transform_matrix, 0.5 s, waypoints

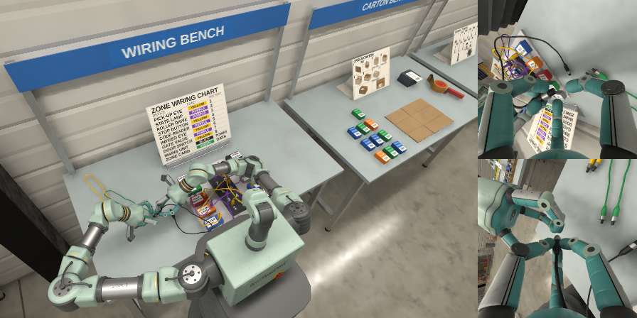R 418 187 179, 1 78 -63, -1 -63 -78, 8, tips 0 -13 147, 10 6 146, -9 6 147. L 419 223 152, 0 -63 -78, 4 78 -63, 30, tips 0 23 132, 20 -11 133, -20 -11 132. Base. Camera -242 334 1332, 49 -40 -77, -54 -84 9
right matrix: 1.000 -0.013 0.012 0.418 -0.017 -0.630 0.777 0.187 -0.002 -0.777 -0.630 0.179; gripper: 0.008; thumb: 0.000 -0.013 0.147; index: 0.010 0.006 0.146; middle: -0.009 0.006 0.147
left matrix: -0.999 0.037 -0.004 0.419 0.031 0.776 -0.630 0.223 -0.020 -0.629 -0.777 0.152; gripper: 0.030; thumb: 0.000 0.023 0.132; index: 0.020 -0.011 0.133; middle: -0.020 -0.011 0.132
base: 0.000 0.000 0.000

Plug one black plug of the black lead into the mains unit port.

right matrix: 0.791 -0.611 0.017 0.475 -0.506 -0.639 0.580 0.107 -0.344 -0.467 -0.815 0.189; gripper: 0.005; thumb: 0.000 0.004 0.137; index: -0.011 -0.007 0.132; middle: 0.012 -0.007 0.131
left matrix: -0.683 0.731 -0.009 0.448 0.687 0.638 -0.348 0.156 -0.248 -0.244 -0.938 0.130; thumb: 0.000 0.022 0.132; index: 0.020 -0.012 0.133; middle: -0.021 -0.012 0.132
base: 0.000 0.001 0.000
